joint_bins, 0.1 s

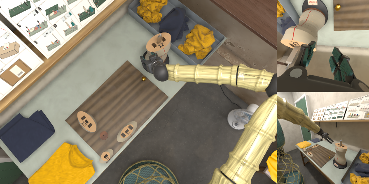R joints 119 57 42 116 46 47 -97, 803 -347 325, 67 -4 -74, 6 100 0, 55. Torso joints 822. Base. Camera 375 -90 1452, 24 -11 -97, -43 -90 -1

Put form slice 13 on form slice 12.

120 117 133 130 125 145 152 125 128 128 128 128
